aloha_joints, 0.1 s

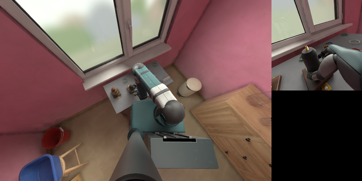R joints -27 99 109 -91 67, 402 218 52, 28 77 -58, 94 -34 0, 36, tips 16 11 125, 15 81 125, 6 44 72. Torso joints 818. Camera -4 173 1024, 36 0 -93, 1 -100 0
[-0.477, 1.730, 1.898, -1.582, 1.166, 0.38, 0.016, 0.011, 0.125, 0.015, 0.081, 0.125, 0.006, 0.044, 0.072, 0.818]

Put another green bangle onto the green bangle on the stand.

[-0.472, 1.730, 1.906, -1.590, 1.168, 0.36, 0.016, 0.012, 0.125, 0.015, 0.080, 0.125, 0.006, 0.044, 0.071, 0.818]
